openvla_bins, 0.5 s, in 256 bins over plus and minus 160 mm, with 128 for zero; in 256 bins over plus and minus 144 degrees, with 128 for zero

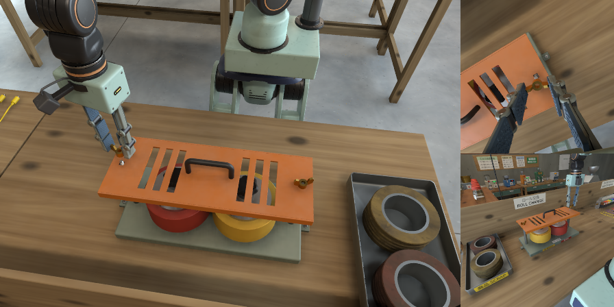R -227 -18 657, -1 64 77, -93 -30 24, 38. Base. Camera 729, 1 -63 -77

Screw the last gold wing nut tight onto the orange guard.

127 138 133 128 128 128 52 128 128 128
